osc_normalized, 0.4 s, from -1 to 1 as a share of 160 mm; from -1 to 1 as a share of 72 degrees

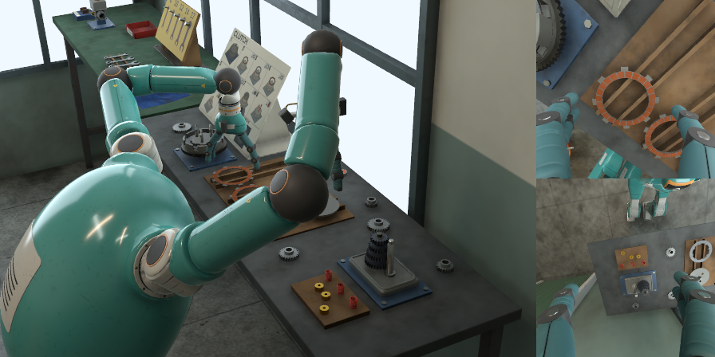R 398 -187 360, 0 0 -100, 0 100 0, 126, tips 0 -75 146, 12 74 147, -12 74 147. L 389 444 70, 0 0 -100, 72 -69 0, 126, tips 0 73 145, 12 -72 147, -12 -72 147. Base. Camera -108 -1412 1070, 27 83 -49, 94 -33 -4

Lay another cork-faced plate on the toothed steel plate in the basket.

[0.000, 0.000, 0.000, 0.000, 0.000, 0.000, -1.00, 0.000, 0.000, 0.000, 0.000, 0.000, 0.000, 0.000, 0.000, 0.000, 0.001, -0.005, -0.029, 0.000, 0.000, 0.000, -1.00, 0.000, 0.000, 0.000, 0.000, 0.000, 0.000, 0.000, 0.000, 0.000, 0.000, 0.000, 0.000]
